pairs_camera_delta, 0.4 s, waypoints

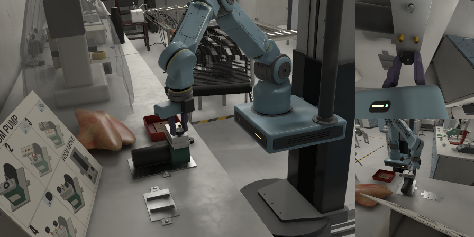R 15 25 1070, 8 91 40, 82 -29 49, 28. Camera 570, -8 -91 -40

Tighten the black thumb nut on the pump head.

position x=+2 y=+5 z=-11 rotation rx=+4.2 ry=+46.0 rz=+20.1 grip=-28
